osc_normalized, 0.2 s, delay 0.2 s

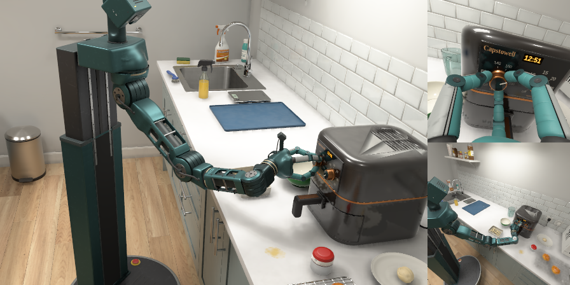R 745 94 214, 75 66 0, 63 -72 -30, 27, tips 0 -22 151, 18 10 150, -19 11 151. Base. Camera 1004 -1179 878, -40 80 -44, 88 46 5

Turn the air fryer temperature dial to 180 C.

[0.000, 0.000, 0.000, 0.000, 0.000, 0.000, 0.84, 0.000, -0.100, 0.062, 0.113, 0.063, 0.100, -0.118, 0.075, 0.106, 0.000, 0.000, 0.000]
